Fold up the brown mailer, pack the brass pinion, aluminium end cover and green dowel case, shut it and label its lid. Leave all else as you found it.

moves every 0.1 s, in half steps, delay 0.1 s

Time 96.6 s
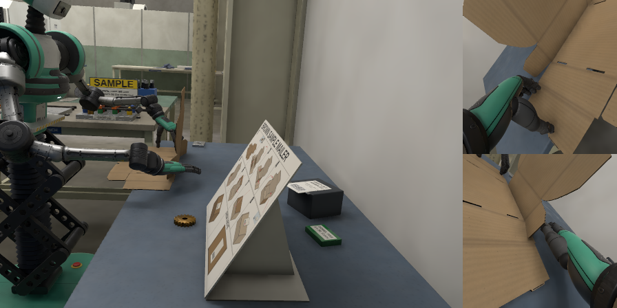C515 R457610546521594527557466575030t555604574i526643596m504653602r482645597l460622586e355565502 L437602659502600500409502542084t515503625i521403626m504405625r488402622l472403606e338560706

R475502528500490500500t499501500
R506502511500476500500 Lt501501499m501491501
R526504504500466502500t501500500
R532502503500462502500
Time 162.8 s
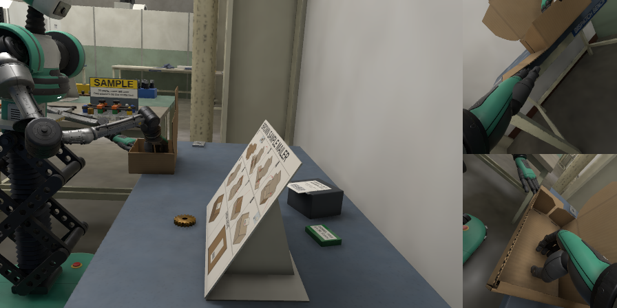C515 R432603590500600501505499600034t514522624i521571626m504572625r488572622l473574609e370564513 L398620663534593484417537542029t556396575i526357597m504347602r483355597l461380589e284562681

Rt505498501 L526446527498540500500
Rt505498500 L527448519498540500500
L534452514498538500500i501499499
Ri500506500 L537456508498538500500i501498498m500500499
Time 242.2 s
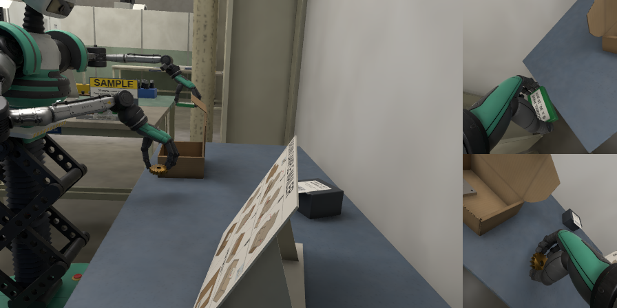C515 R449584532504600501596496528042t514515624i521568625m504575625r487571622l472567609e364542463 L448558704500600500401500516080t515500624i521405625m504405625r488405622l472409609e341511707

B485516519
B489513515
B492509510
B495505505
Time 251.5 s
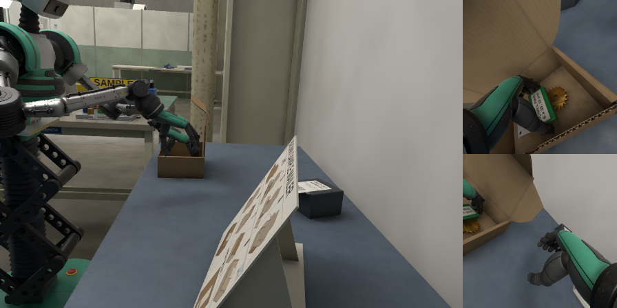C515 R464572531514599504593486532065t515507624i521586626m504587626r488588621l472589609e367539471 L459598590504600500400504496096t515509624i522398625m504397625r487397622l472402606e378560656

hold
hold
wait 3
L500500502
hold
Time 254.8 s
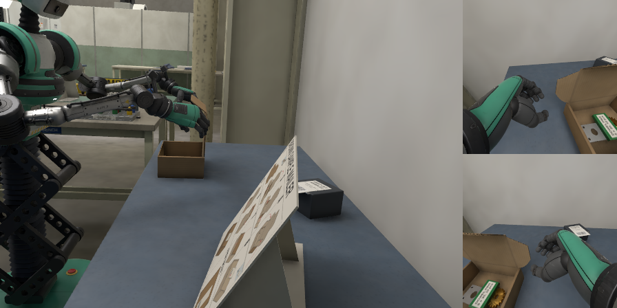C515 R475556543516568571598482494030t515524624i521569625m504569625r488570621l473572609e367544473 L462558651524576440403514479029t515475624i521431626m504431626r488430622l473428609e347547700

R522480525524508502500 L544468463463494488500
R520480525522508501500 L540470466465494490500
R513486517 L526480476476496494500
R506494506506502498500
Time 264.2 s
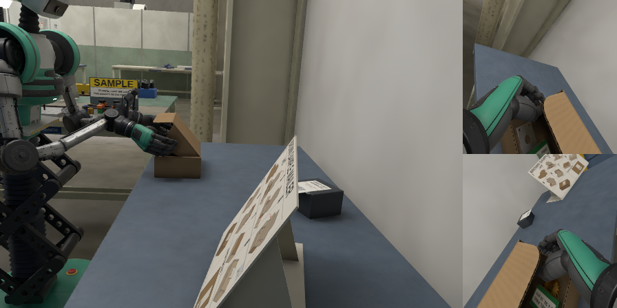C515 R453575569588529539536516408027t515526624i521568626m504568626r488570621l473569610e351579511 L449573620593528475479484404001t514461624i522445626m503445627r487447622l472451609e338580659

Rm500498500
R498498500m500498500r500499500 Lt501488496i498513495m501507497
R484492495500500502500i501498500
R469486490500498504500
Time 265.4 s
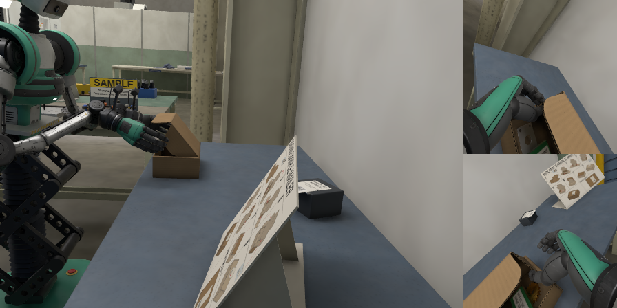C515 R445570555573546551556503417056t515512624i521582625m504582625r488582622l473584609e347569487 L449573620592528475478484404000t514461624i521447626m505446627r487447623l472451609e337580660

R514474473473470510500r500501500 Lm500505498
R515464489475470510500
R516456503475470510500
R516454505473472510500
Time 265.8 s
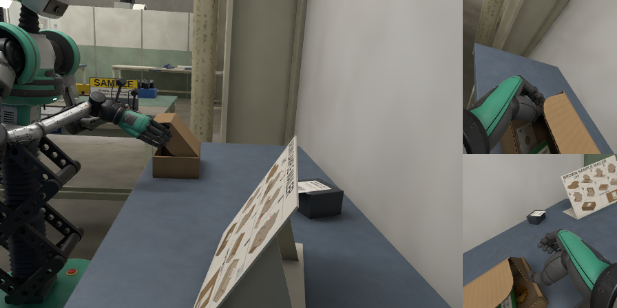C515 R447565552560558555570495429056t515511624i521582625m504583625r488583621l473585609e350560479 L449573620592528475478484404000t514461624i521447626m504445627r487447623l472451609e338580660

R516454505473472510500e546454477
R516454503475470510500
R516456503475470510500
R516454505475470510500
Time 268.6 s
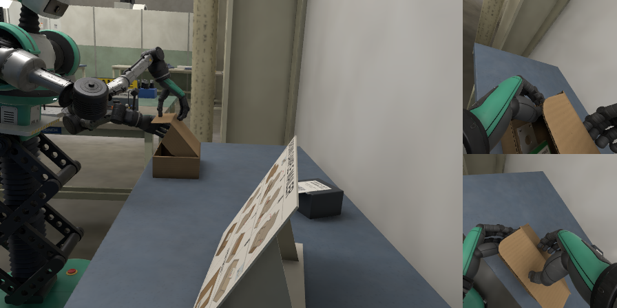C515 R447557599484598493591518538057t515511624i521582625m504583625r488583621l473585609e403535519 L449573620592528475478484404000t514461624i521447626m504446627r487447623l472451609e337580659

hold
Lt500493498i500505498m500502499r500501500
Lt500501500i500501500m500501500r500501500
Li500499500m500499500r500499500l500499500
Lt500502500i500498500m500498500r500498500l500498500
Lm500497500r500497500l500497500
Lt500502500i500497500m500497500r500496500l500496500
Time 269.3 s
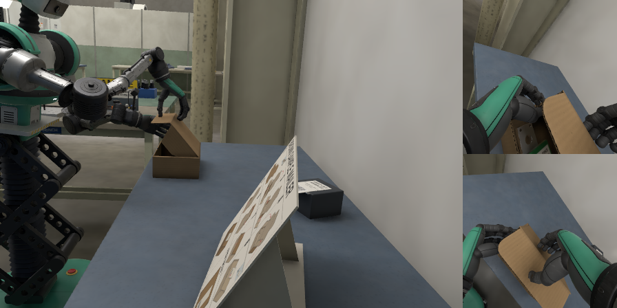C515 R447557599484598493591518538057t515511624i521582625m504583625r488583621l473585609e403535518 L449574619592529474478484404004t514463624i521445626m504444627r487446623l472450609e337580660

Lt501508500i500490499m500489499r500492500l500490500
Lt501510500i500486498m500489499r500487499l500482500
Lt501507500i499489499m500491498r500488498l500485500
Li499496500m500498499r501492498
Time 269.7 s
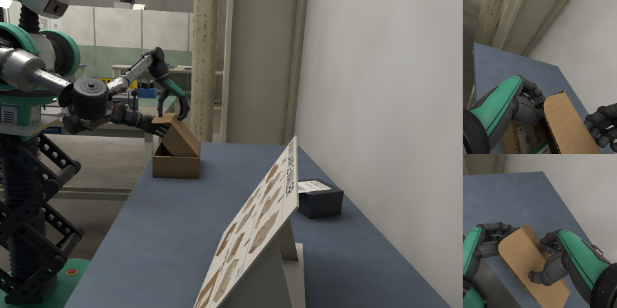C515 R447557599484598493591517538057t515511624i521582625m504583625r488583621l473585609e403535518 L449574619592529474478484404019t514470624i522436625m504435626r487437623l472440609e337580660

Li500501501r501499500
Lr500502501
Li500502500m500501500
hold
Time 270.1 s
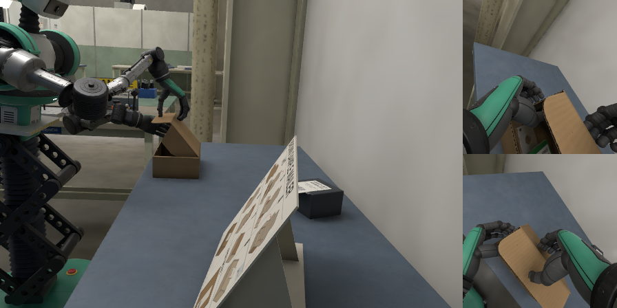C515 R447557599484598493591517538057t515511624i521582625m504583625r488583621l473585609e403535518 L449574619592529474478484404025t515473624i521432626m504433625r487431622l472431609e337580660

L494498502
L482494505
L467490510
L455484513
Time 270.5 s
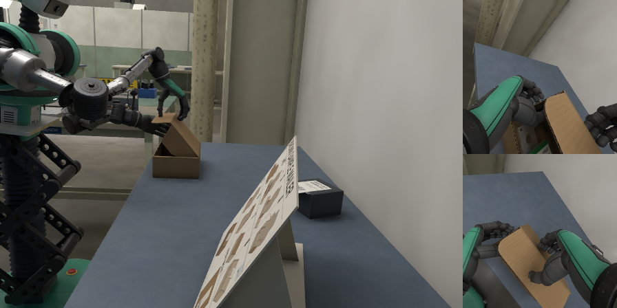C515 R447557599484598493591518538057t515511624i521582625m504583625r488583621l473585609e403535518 L448573620592529474478484404025t515473624i521433625m504433625r487432622l472431609e336580660

L459488521506506502500t500507500i500494500m500494500r500494500l500493500
R500500502 L480494535513516509500t500512500i500488500m500488500r500489500l500488500
R500502504 L501502544521526513500t500514500i500486500m500486500r500488500l501488500e493466580
R500502506500500498500i501499500 L509506547523528515500r500491500l501492500e498456588
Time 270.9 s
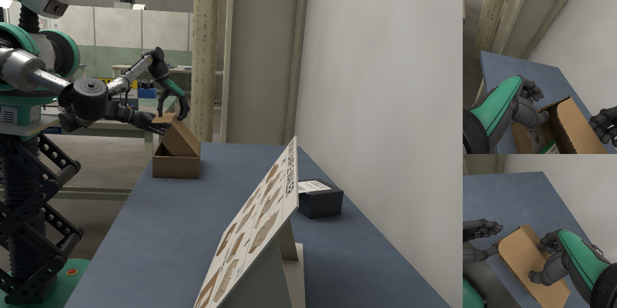C515 R447557599484598493591517538057t515511624i521583625m504583625r488583621l473585609e403535518 L440571624590532471474487404035t515478624i521428625m504428625r487427622l472425610e330578667

R498502506 L507508547523530513500l500495500
R496502506 L507506547523530513500
Rt500501500 L509506541525530516500
R498502506 L514506533525528516500
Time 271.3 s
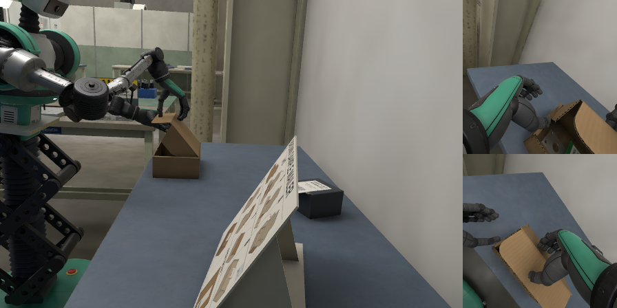C515 R447558600485599493591517538057t515511624i521583625m504583625r488583621l473585609e403535519 L442574633578548459453500412054t515488624i521419625m504418625r487418622l472415610e330565687

R498502506502502498500i500498500 L517508523523528515500
L521508515523528513500
R498500504i500498500 L523508509523530513500
R498500504i500498500 L524508507525530516500
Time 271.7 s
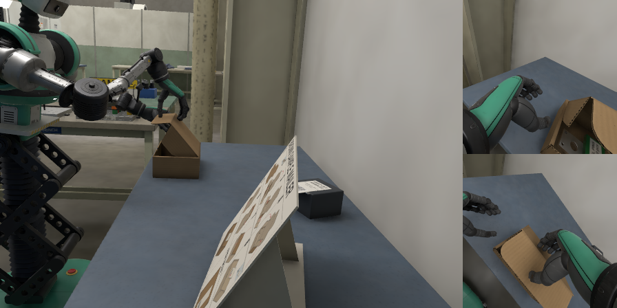C515 R447558601486599494592515537057t515511624i521583625m504583625r488583621l473585609e402536519 L445576637563562454436508423054t515488624i521418625m504418625r487418622l472415610e334557695

R498502506i500498501 L523508509525528516500
R498502504500500498500 L523508509525528516500
R498502504 L524508507523528513500
R498502504 L524508505523530513500
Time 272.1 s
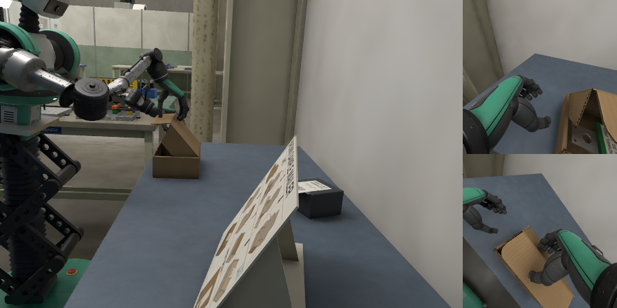C515 R446558602486599494592515537056t515511624i521582626m504583625r488583621l473585609e402536520 L448578639549574454423512437054t515488624i521418625m504418625r487418622l472415610e339552698

R496502506 L524508505523530515500
L524508507523530515500
R498500506500500498500 L524508507525528516500
R498500506i501499499 L524510505525528514500
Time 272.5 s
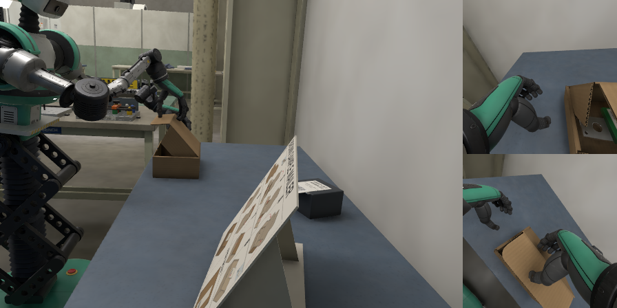C515 R446558602487599494592514537056t515511624i521582626m504583625r488583621l473585609e402536520 L453581640529587460409512459054t515488624i521418625m504418625r487418622l472415610e348546700

R498500506 L524510504525528514500
R498502504 L522510503523530513500
R498502504 L524510502521530511500
R498502504502500498500i500499500 L526512498518532505500
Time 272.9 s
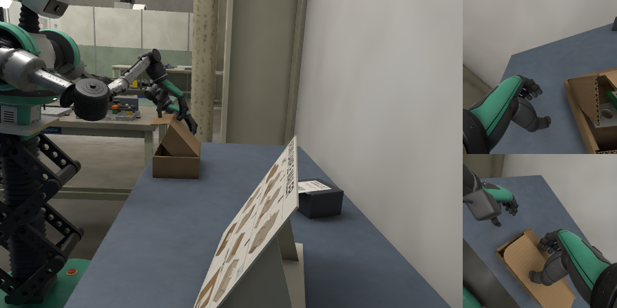C515 R446559603488599495592513537056t515511624i521582625m504583625r488583621l473585609e402536521 L457583641513595471402508480054t515488624i521418625m504418625r487418622l472415610e356544697

R498500506 L529516490514534497500
R498500504 L529516486512536493500
R498500506 L529518484511538491500
R498502504 L531516484509538489500
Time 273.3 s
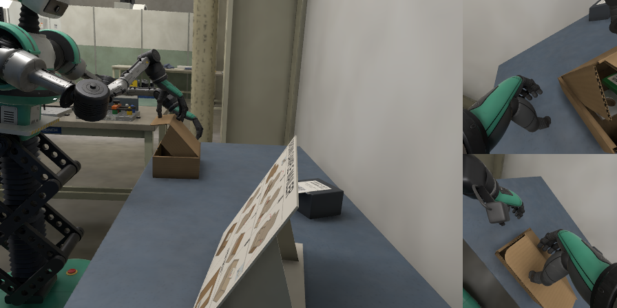C515 R446559604489599495592512537056t515511624i521582625m504583625r488583621l473585609e402536521 L463586640509597478401510505054t515488624i521418625m504418625r487418622l472415610e361544694

R498502506500502498500 L531516484509538489500
R496502506 L531516484509538489500
L531518484509538491500
R498502504 L531518484509538491500
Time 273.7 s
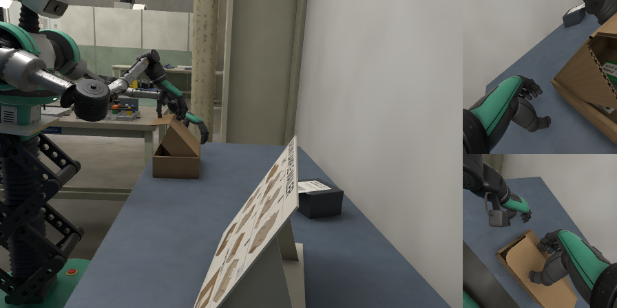C515 R445559605490599496593511536056t515511624i521582625m504583625r488583621l473585609e402537522 L469590636511598481406516532054t515488624i521418625m504418625r487418622l472415610e367545690

R498502504 L531516484509538489500
R498502506500500498500 L529516484509538489500
R498502506 L518516467509538489500
R498502506 L504512436509538489500
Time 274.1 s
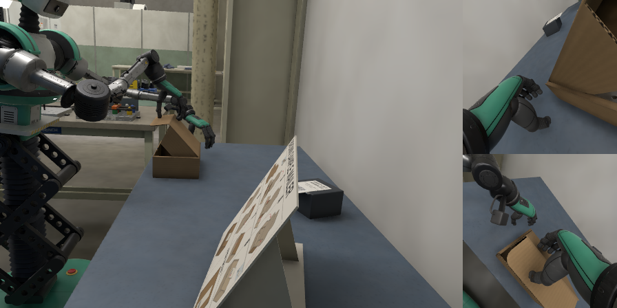C515 R445559606490599496593511536056t514511624i521582625m504583625r488583621l473585609e402537522 L475593634512598483417519553054t515488624i521418625m504418625r487418622l472415610e372545685

L486508431506530492500
R498500502 L473504456504516496500
L473500488
R498500502 L484498501
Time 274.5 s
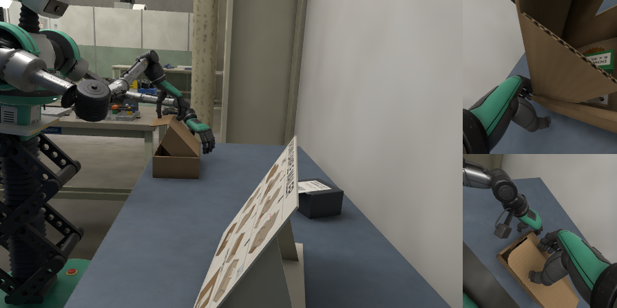C515 R445559606490599496593510536056t515511624i521582625m504583625r488583621l473585609e402537522 L474595623514598485431521569054t515488624i521418625m504418625r487418622l472415610e375547681

hold
hold
hold
R492512499507500484500i500500501
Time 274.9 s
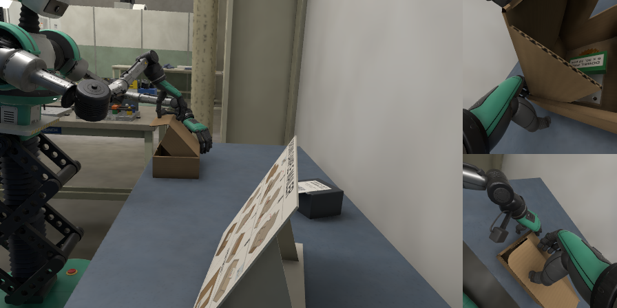C515 R445559607490599496593510536056t515511624i521582625m504583625r488583621l473585609e402537522 L472595623515598485431521569054t515488624i521418625m504418625r487418622l472415610e373547682

R484524499512500471500
R478532499514500463500
R480532497514500461500e475530452 Li501500500
R486536499514500461500 Le502494504
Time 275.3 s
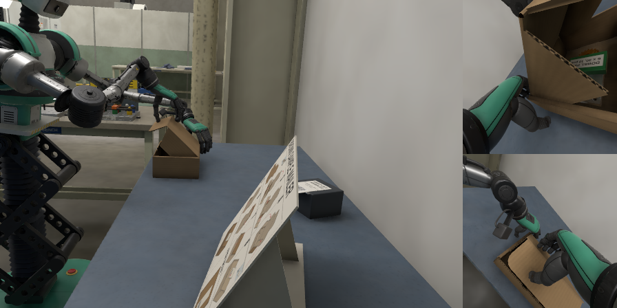C515 R443563607506600502593493536057t514511624i521582626m504583625r488583621l473585609e399542517 L472595623515598485431521569055t515488624i521418625m504418625r487418622l472415610e373547682

R494540500514500461500t501501501
R502544498512500463500
R510544499510498469500i500500499
R524538500505498488500r500498500l500499500
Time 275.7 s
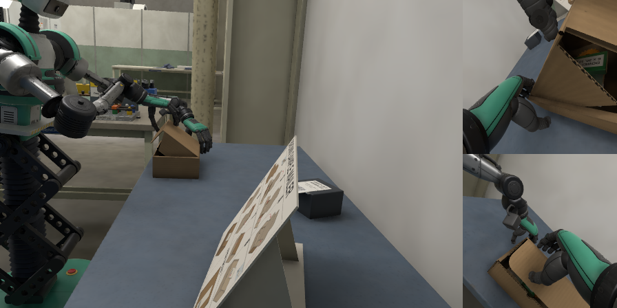C515 R442570607534593512587464533057t515510625i521582626m504583625r488583621l473585609e393549508 L472595623515598485431521569055t515488624i521418625m504418625r487418622l472415610e374546683

R536530500500500506500t501508499i500497499m500498500r500495500l500495500
R530516502
R516508499i500498500 Li500501500
R506502498500500500500t500499500i500503500m500501500r500504500l500503500
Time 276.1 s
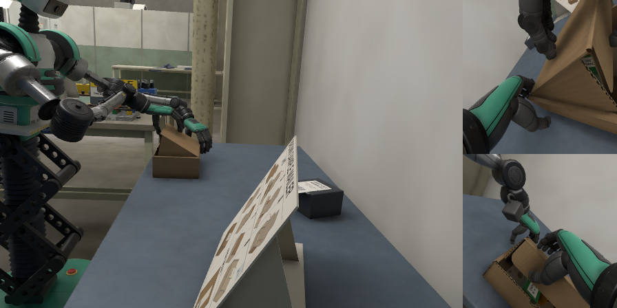C515 R447575607533593513587464534053t515512624i521580625m504581625r488579622l473580609e393549508 L472595623515598485431521569055t515488624i521418625m504418625r487418622l472415610e374546682

Rt500499500
hold
Rl500502500
Rt499503500
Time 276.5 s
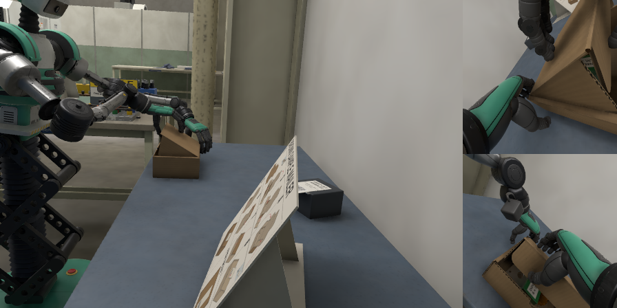C515 R447575607533594513587465534059t516509624i521583625m504582625r488583622l473583609e393549509 L472595623515598485431521569055t515488624i521418625m504418625r487418622l472415610e374546682

R498508498500502494500
R490524499505502486500t499504500
R484532499503500490500t499505500 Li500502500
R484530499495500510500i500498500
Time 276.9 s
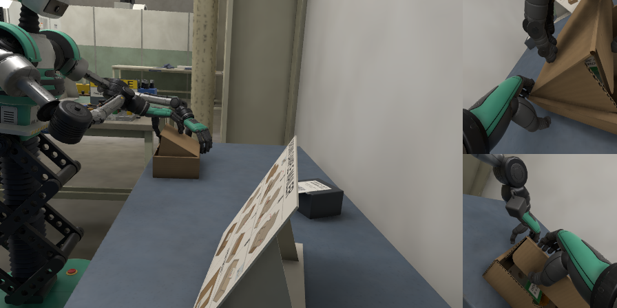C515 R446578607538592514586460532060t515509624i521584625m504582625r487583621l473585609e392551508 L472595623515598485431521569055t515488624i521418625m504418625r487418622l472415610e374546682

R490520501493500520500i500497501
R496512502495500516500t499506501i500496501
Ri500495501m500497501e508492502
Rt499508500i501495500
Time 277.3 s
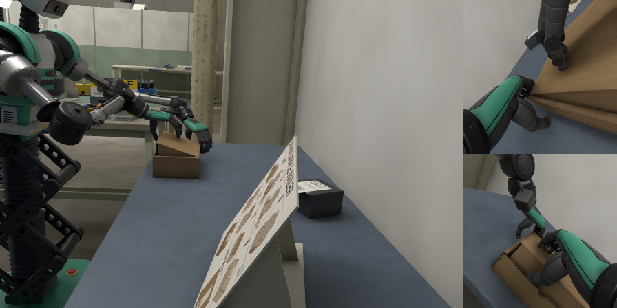C515 R444581607530595512589468533062t515508625i520585626m503585625r487583621l473585609e391552509 L472595623515598485431521569055t515488624i521419625m504418625r487418622l472415610e374546682

R502502500m501496501
R500502500t499503500i501500500m501501500r500505500l500505500 Li501501500
R494496500i501501500m501502500
R484488499i500502500m501503500
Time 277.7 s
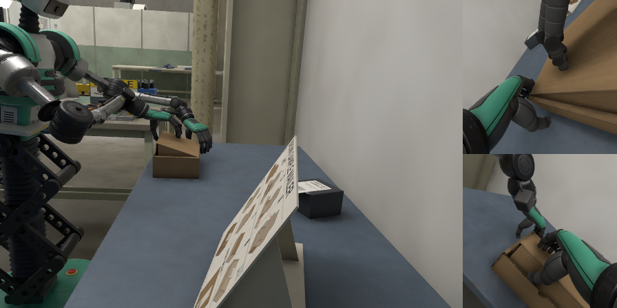C515 R443580607530595511589468533063t515508625i521586626m504585626r487586622l472589609e392551509 L472595623515598485431521569055t515488624i521418625m504418625r487418622l472415610e374547683

R470484498t498503500
R460488497500500498500t500501500m500500499r500499500l500499500 L498500500
R462502494505500484500t501497500r500499500
R475514488510500471500
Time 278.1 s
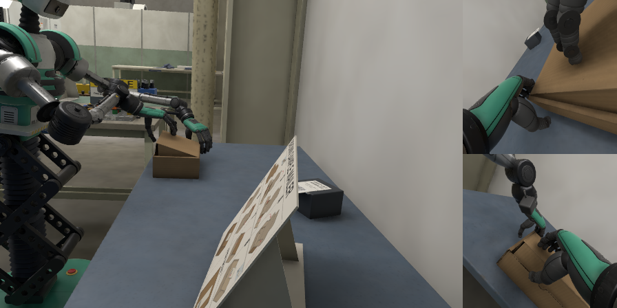C515 R438578607531594512588467533061t514510625i521586626m504586625r487587622l473589609e391551508 L472595623515598485431521569055t515488624i521419625m504418625r487418622l472415610e374547683

R481522487512500463500t501497499
R485524487514500461500 Li500500501
R485526487514498461500e464522472
R487528487512498463500i500496500e467518476
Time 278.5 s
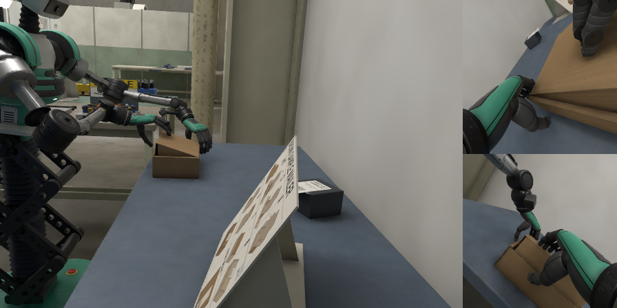C515 R435582604556580521575440528066t515507624i521589625m504587625r487587622l473589609e383557501 L472595623515598485431521569055t515488624i521418626m504418625r487418622l472415610e373547683

R491534487510498473500m499499501e473516484
R493540488505500484500i499495500e477514491 Li500500499
R497544490502500492500i499495500e484510495
R501540492i499495500m500498500
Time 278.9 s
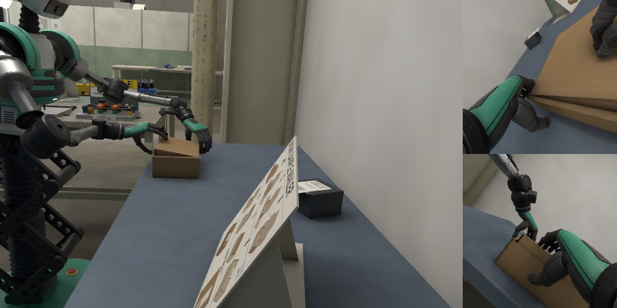C515 R434587602566571525566430525065t515507624i521588625m504587626r487587622l473589609e379560499 L472595623515598485431521569055t515488624i521419626m504418625r487418622l472415610e373547683

R502538496
R502532498
R500522498
Ri500497500m500498500
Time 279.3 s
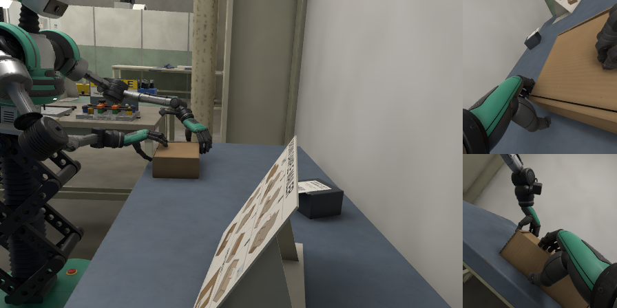C515 R434593602567570526565428525065t515507624i521586625m504588625r487587622l473589609e377561499 L472595623515598485431521569055t515488624i521418625m504418625r487418622l472415610e373546683

hold
Rm500495499
hold
Ri500494500m501494499
Rm501494500
R500490494m501493500 L508496502
R499458482i500493500m500493500 L521492509
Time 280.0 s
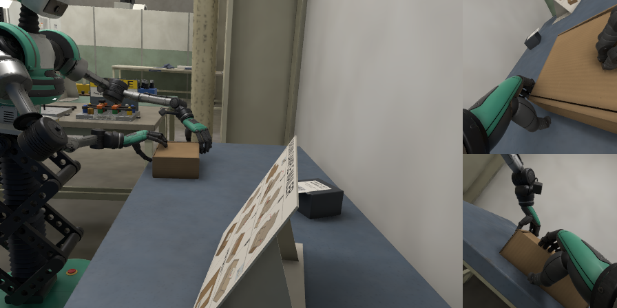C515 R434593602567569526565428525066t515507624i521588625m504589625r487587622l473589609e377561499 L472595623515598485431521569055t515488624i521418625m504418625r487418622l472415610e374546682

R501436456m500494500e501466452 L523482515500498498500
R501434426i500501500m500501500e491448425 L511468521498494498500
R500446402i500504500m500504500e476438408 L498456524498492498500
R499452394i500505500e462430405 L496450526498492498500
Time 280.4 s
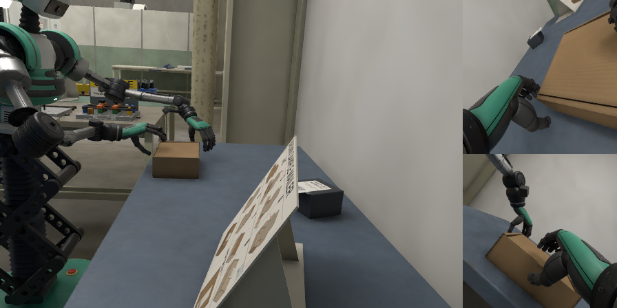C515 R434583591566570525566429525060t515507624i521582625m504583625r487587622l473589609e375552485 L475590626516598485429522567055t515488624i521418625m504418625r487418622l472415610e374544684

R509462392500504498500t500507500i500493500m500493500r500494500l500493500 L496454526498492498500
R529472396502510492500t500512500i500487500m500488500r500489500l500487500 L496454526498492498500
R541486396503514486500t500513500m500488500r500488500l500487500 L493458522500494500500t500494500i500506500m500506500r500506500l500504500
R547490397503514484500t500511500i500490500m500490500r500488500l500489500 L489458511502498502500t500488500i500511500m500511500r500511500l500510500
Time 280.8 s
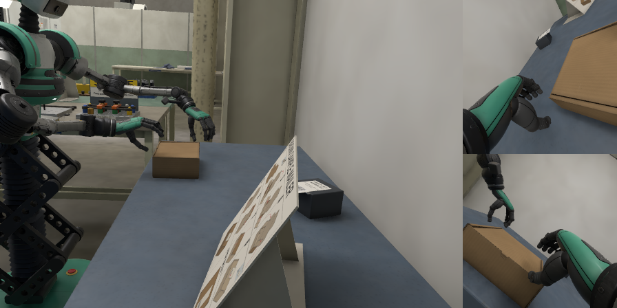C515 R437576570570568523564427522046t515515624i521575625m504576625r487579622l473579609e366541471 L474581631518597485426524563055t515488624i521418625m504418625r487418622l472415610e371541689

R547490397503514482500t500508500i500496500m500496500r500495500l500494500 L482460499504502504500t500488500i500512500m500512500r500513499l500510500
R547490397503516482500t500502500i500497500m500496500r500495500e474464472 L475462484507504508500t500490500i500512500m500512500r500512499l500510500
R545490397503516482500t500502500e479468479 L471464478509508511500t500492500i500505500m500505500r500506500l500509500
R547490397503516482500t500503500i500498500e481472483 L472466474511508513500t500498500i500505500m500505500r500504500l500504500
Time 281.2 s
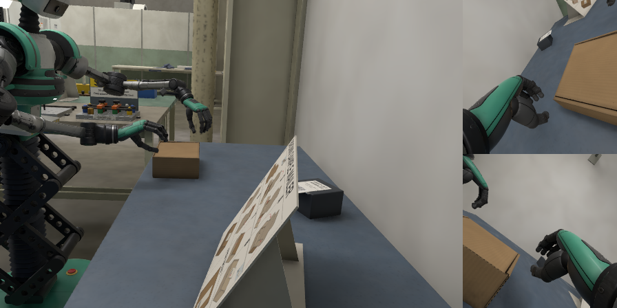C515 R446574552578560518558420515031t515524624i521569625m504570625r488571622l473571609e361535466 L470574631515598488426520564030t515476624i521431625m504431625r487431621l472426610e371539690

R547492397503516484500t501517496i500491498m500496499e483478487 L472466474511510513500t500498500l500504500
R547490397503516484500t500502500i500499500m499500500e489482491 L470464474511510513500t501498499
R547490397503516482500t499497501i500502501 L469468476511508513500t502484496i499508498m500505499
R546490399503516482500t499492502i500505501m500502501 L470466474509508511500t500500501i500501500m500501500
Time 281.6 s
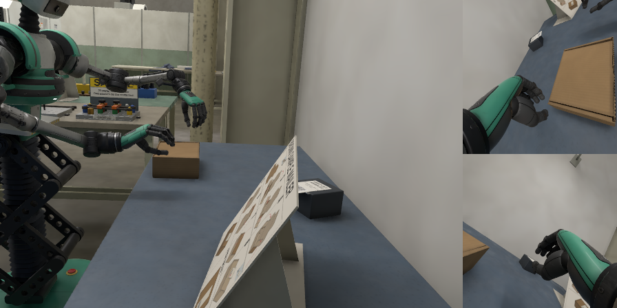C515 R457572529587549510549413507019t516532623i521565624m504567625r488569622l473571609e357530463 L463567626505600496430507571020t515471624i521436625m504436625r487435621l472433610e375534689

R535492418503514486500 L477472479507508508500t500491498i500505499m500503499
R519496457 L487486487t499507502i500496501m500497500
R505498488
L500500502
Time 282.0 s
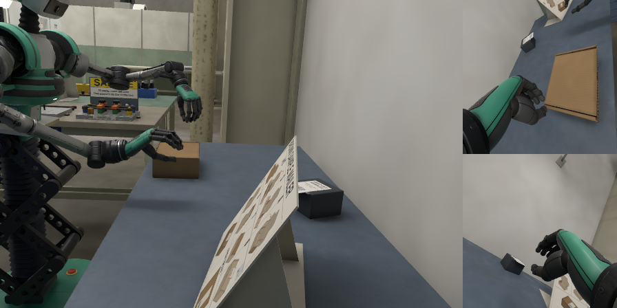C515 R464570515591542504542409502028t515526624i521568625m504569625r488569622l473571609e357529462 L459563622501600500432501574010t515464623i521440625m504438625r487435621l472433610e377532688

hold
hold
hold
B500498502
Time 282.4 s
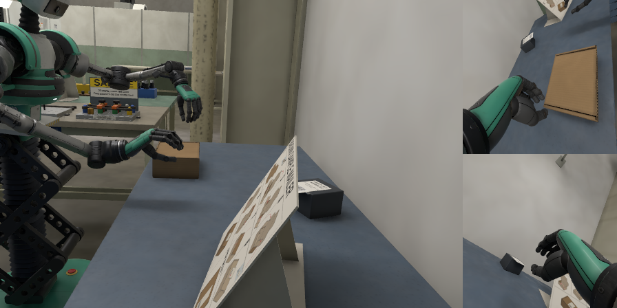C515 R464570515591542504542409502028t515526624i521568625m504569625r488569622l473571609e357529462 L459563622501600500432501574020t515471624i521436625m504435625r487435621l472433610e377532688

B502491506
B505480511
B508469517
L503500490 B510459524
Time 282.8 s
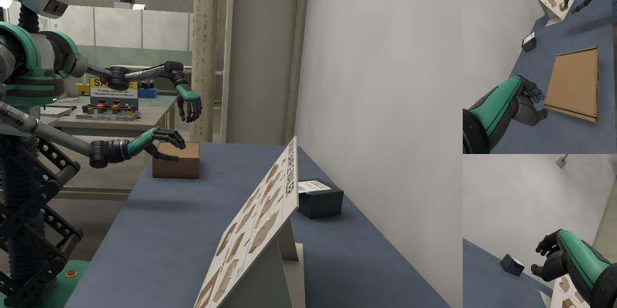C515 R467570513590542506542409503028t515526624i521568625m504569625r488569622l473571609e362529457 L460563621501600499430501572020t515471624i521436625m504435625r487435621l472433610e376532683

B512450529
B514443534
B516437537
B518433540
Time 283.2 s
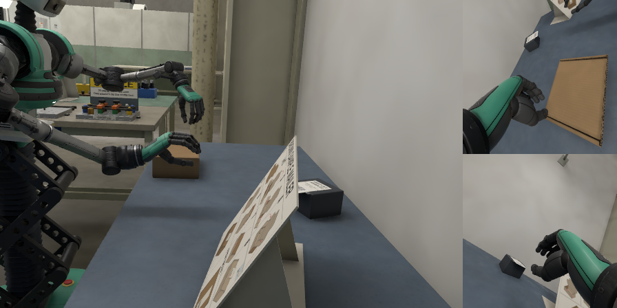C515 R480570505590542514542409507028t515525624i521568625m504569625r488569622l473571609e381529440 L464562611501600500424501565020t515471624i521436625m504435625r487435621l472433610e374532666

B518430541
B519429542
B518429542
B518432540
